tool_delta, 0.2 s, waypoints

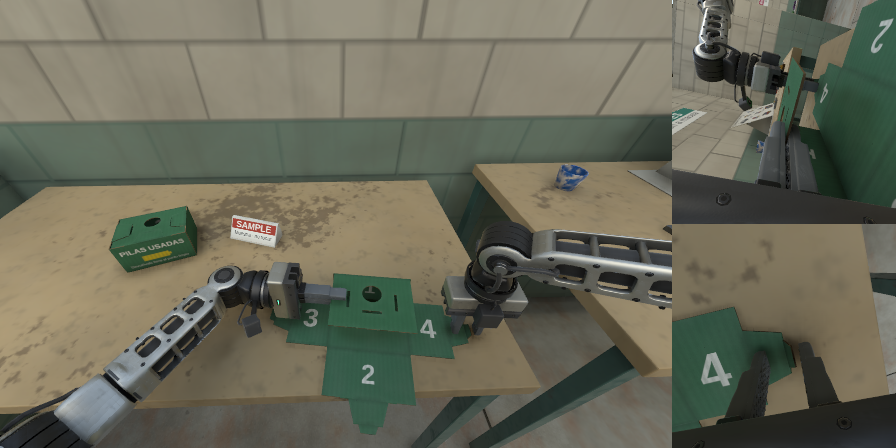R 245 471 252, 7 100 -1, 99 -7 -10, 29. L 6 413 280, 100 0 -10, 0 100 0, 1. Base. Camera 489, 0 65 76, 100 0 0

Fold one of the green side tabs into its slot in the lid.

R500492499505500500501 L500500500500500500501
